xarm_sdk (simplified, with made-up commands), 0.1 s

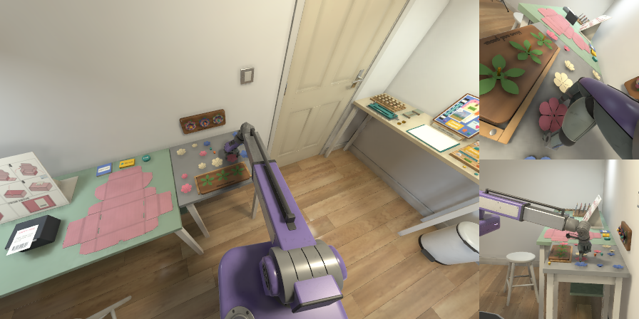R 712 111 14, 0 -1 -100, -10 99 -1, 37, tips 15 6 122, 15 78 123, 6 37 87, -9 31 78, -19 32 71. Base. Camera 32 159 816, 63 -10 -77, -15 -99 0
arm.set_servo_cartesian([712.1, 111.4, 13.8, -179.2, 0.2, -174.1])
arm.set_gripper_position(335)
arm.move_thumb(15.1, 5.8, 121.9)
arm.move_index(15.3, 78.4, 122.5)
arm.move_middle(6.4, 36.5, 86.5)
arm.move_ring(-9.0, 31.4, 78.4)
arm.move_little(-18.7, 32.1, 70.7)
base.move(0.0, 0.0, 0.0)

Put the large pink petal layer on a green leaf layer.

arm.set_servo_cartesian([711.9, 112.3, 21.6, -179.7, 0.1, -174.2])
arm.set_gripper_position(317)
arm.move_thumb(15.1, 6.7, 121.7)
arm.move_index(15.3, 77.0, 122.5)
arm.move_middle(6.4, 35.5, 85.6)
arm.move_ring(-9.0, 31.4, 76.4)
arm.move_little(-17.7, 32.1, 69.8)
base.move(-0.2, -0.2, 0.0)
